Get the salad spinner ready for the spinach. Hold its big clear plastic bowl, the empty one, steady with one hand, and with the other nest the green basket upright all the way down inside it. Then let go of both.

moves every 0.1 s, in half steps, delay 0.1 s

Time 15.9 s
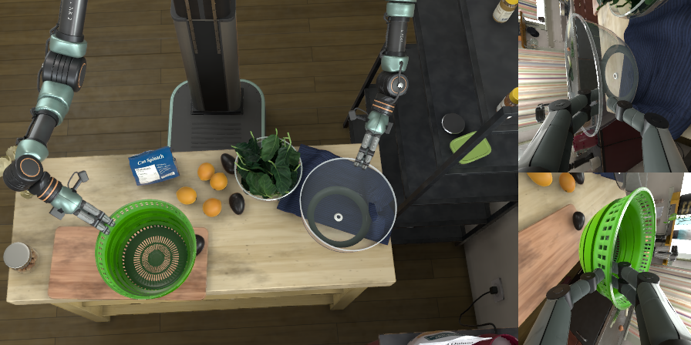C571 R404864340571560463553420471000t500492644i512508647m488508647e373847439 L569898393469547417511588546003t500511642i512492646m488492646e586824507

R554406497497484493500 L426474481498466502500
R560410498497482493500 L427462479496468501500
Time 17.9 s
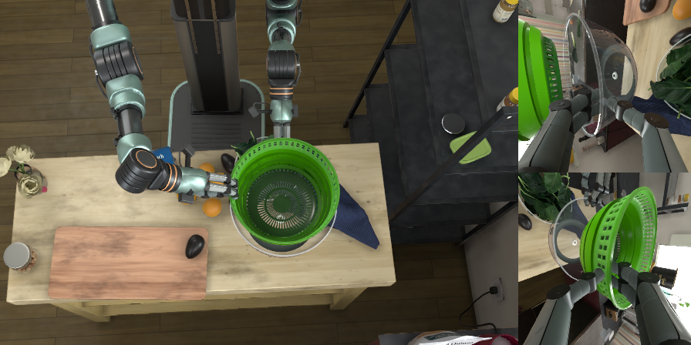C571 R482824349576565502565424502000t500492644i512508646m488508647e418809422 L513865386501552414499586552002t500512643i512493646m488493646e515875504

hold
hold
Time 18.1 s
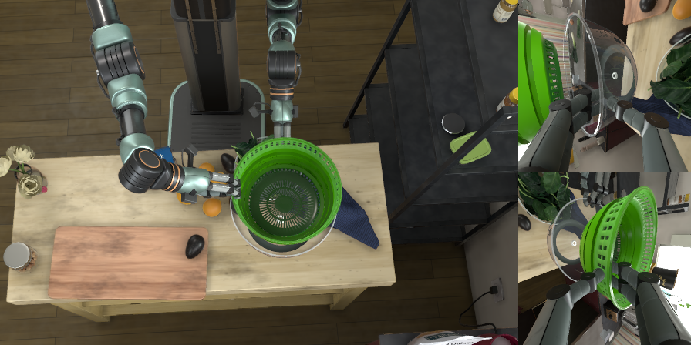C571 R484824349575566502566424502000t500492644i512508646m488508647e418809422 L513865385500552414499586552002t500512643i512493646m488493646e515875504

hold
hold
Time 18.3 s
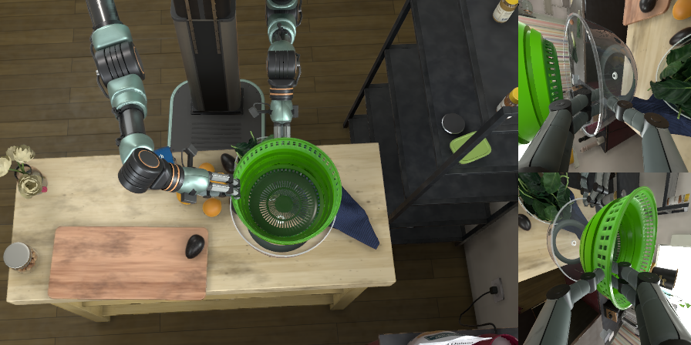C571 R483824349576565502565424502000t500492644i512508646m488508647e418809422 L513865386500552414499586552002t500512643i512493646m488493646e515875504

R494496507 Lt500482492i500521487
R494494509
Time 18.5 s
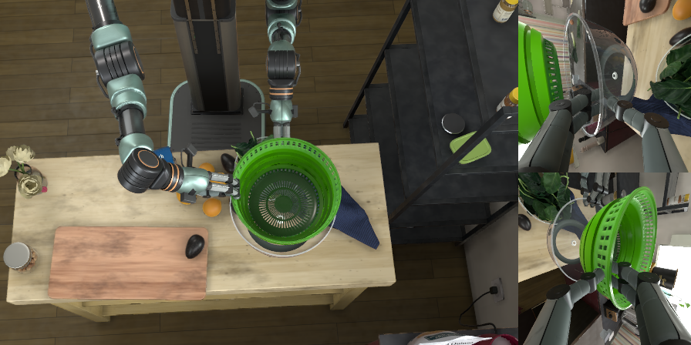C571 R483824349576565502565424502000t500492644i512508646m488508647e418809422 L513865386500552414499586552002t500512643i512493646m488493646e515875504

hold
hold
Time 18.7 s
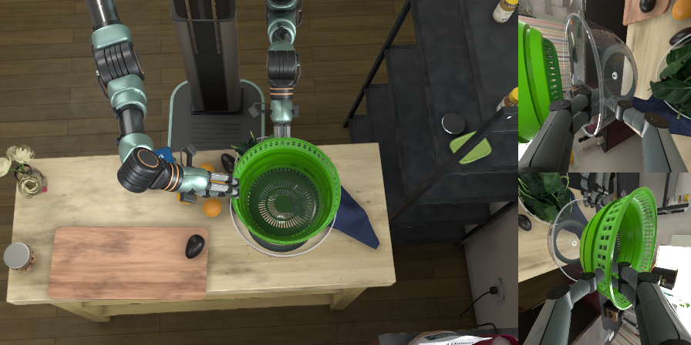C571 R483824349576565502565424501000t500492644i512508646m488508647e418810422 L513865386500552414499586552002t500512643i512493646m488493646e515875504

hold
hold
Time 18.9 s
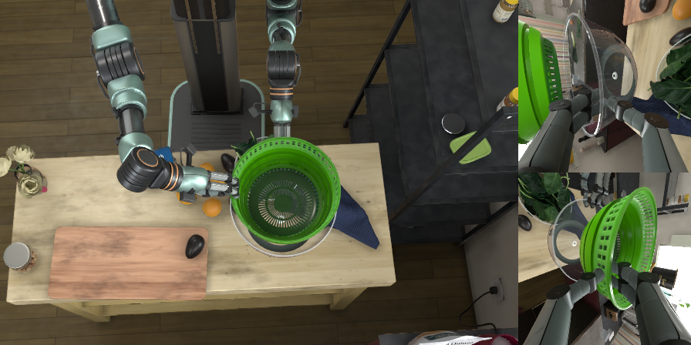C571 R483824349576565502565424501000t500492644i512508646m488508647e418810422 L513865386500552414499586552002t500512643i512493646m488493646e515875504

hold
hold
R497514505
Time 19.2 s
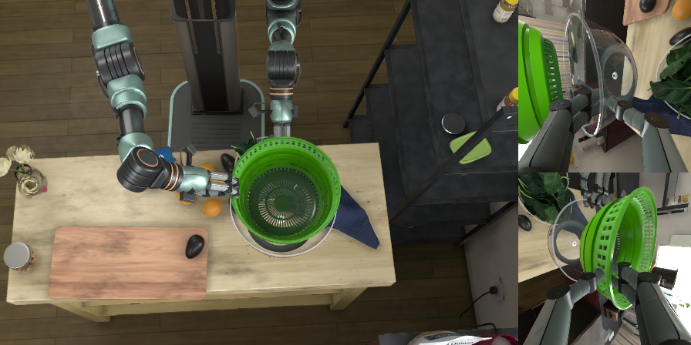C571 R483824349576565502565424501000t500492644i512508646m488508647e418810422 L513865386500552414499586552002t500512643i512493646m488493646e515875504

R496532507498498500500
R496552507
